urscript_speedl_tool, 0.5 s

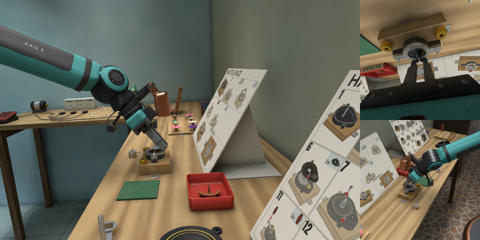R -61 220 720, 60 80 2, -3 0 100, 17. Camera 284, -1 20 98, 100 5 0

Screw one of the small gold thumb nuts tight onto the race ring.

speedl(in_tool([-0.017, 0.000, -0.025, -0.02, 0.01, -0.03]), a=5)
rq_move(197)
